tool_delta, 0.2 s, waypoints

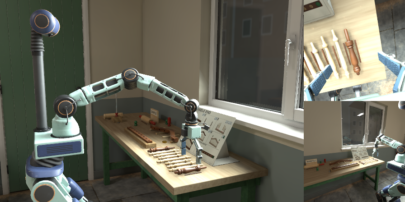R 200 515 1395, 0 100 0, 39 0 -92, 138. Base. Camera 592, 0 15 99, 100 0 0

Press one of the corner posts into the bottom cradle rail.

R500500501500500500500 B500500500
